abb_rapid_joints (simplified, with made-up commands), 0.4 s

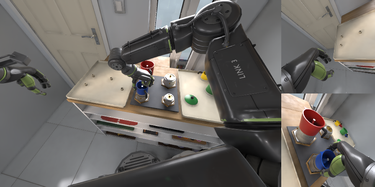R joints 115 8 -119 92 100 -101 151, 461 -100 113, -5 -2 -100, 19 -98 1, 71, tips 15 4 124, 24 90 125, 6 90 125, -10 43 56, -22 42 51. L joints 103 77 -83 121 73 -83 54, 446 335 204, 1 -1 -100, -99 -17 0, 31, tips 16 -24 124, 23 -69 125, 6 -70 125, -10 -40 66, -21 -39 59. Torso joints 408. Base. Camera 98 -13 502, 62 -13 -77, -20 -98 0
T_ROB_R: MoveAbsJ [114.9,8.5,-119.5,92.2,100.4,-100.6,151.3], v10, fine, tool0;
T_ROB_R: g_MoveTo 71.3;
T_ROB_R: Set_thumb [15.3,3.6,124.2];
T_ROB_R: Set_index [24.1,89.5,125.3];
T_ROB_R: Set_middle [6.3,90.2,125.3];
T_ROB_R: Set_ring [-9.8,42.9,56.2];
T_ROB_R: Set_little [-21.8,41.6,51.2];
T_ROB_L: MoveAbsJ [102.8,76.9,-82.7,121.4,72.9,-82.6,54.2], v10, fine, tool0;
T_ROB_L: g_MoveTo 30.5;
T_ROB_L: Set_thumb [15.5,-23.8,124.0];
T_ROB_L: Set_index [23.5,-69.0,125.4];
T_ROB_L: Set_middle [6.2,-69.6,125.1];
T_ROB_L: Set_ring [-9.7,-40.4,65.7];
T_ROB_L: Set_little [-20.9,-38.8,59.4];
Set_torso [407.6];
Set_base [0.0,0.0,0.0];

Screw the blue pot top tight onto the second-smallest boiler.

T_ROB_R: MoveAbsJ [119.4,11.9,-117.7,99.7,96.3,-98.3,146.3], v80, fine, tool0;
T_ROB_R: g_MoveTo 85.1;
T_ROB_R: Set_thumb [15.3,-3.5,124.3];
T_ROB_R: Set_index [24.1,96.9,125.2];
T_ROB_R: Set_middle [6.3,97.1,125.3];
T_ROB_R: Set_ring [-9.8,41.3,61.3];
T_ROB_R: Set_little [-21.3,40.0,55.8];
T_ROB_L: g_MoveTo 30.4;
T_ROB_L: Set_thumb [15.5,-23.9,124.0];
T_ROB_L: Set_index [23.5,-68.9,125.4];
T_ROB_L: Set_ring [-9.8,-40.0,65.3];
T_ROB_L: Set_little [-20.6,-38.8,59.4];
